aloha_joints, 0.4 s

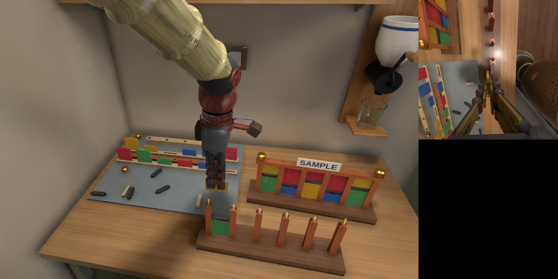R joints -9 -6 31 106 1 49 -112, 479 74 1039, 0 2 -100, -87 -50 -1, 4. Torso joints 217. Base. Camera 119 -228 1490, 61 55 -57, 66 -75 -2
[-0.152, -0.104, 0.541, 1.842, 0.020, 0.855, -1.950, 0.03, 0.217, 0.000, 0.000, 0.000]

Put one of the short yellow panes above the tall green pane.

[-0.118, -0.118, 0.552, 1.867, 0.001, 0.841, -1.966, 0.00, 0.217, 0.000, 0.000, 0.000]
